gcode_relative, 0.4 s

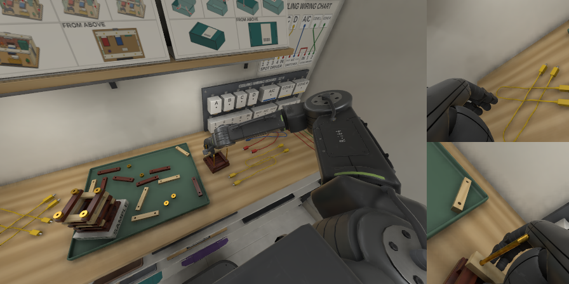R 548 -213 50, 0 -2 -100, 100 8 0, 21, tips 12 22 104, 20 56 105, 6 56 105, -9 35 52, -18 33 47. L 401 520 203, 0 0 -100, -97 -26 0, 81, tips 13 10 103, 18 -89 104, 3 -90 105, -11 -90 102, -24 -88 86. Base. Head -25 44. Camera 127 -34 565, 65 -30 -69, -42 -91 0

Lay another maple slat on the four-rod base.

T1 G91 G1 X0.1 Y-0.3 Z52.9 A0.0 B0.0 C0.0 S21.4
T1 M100 (ring) 0.2 0.0 2.5
T1 M100 (little) -0.3 0.2 1.3
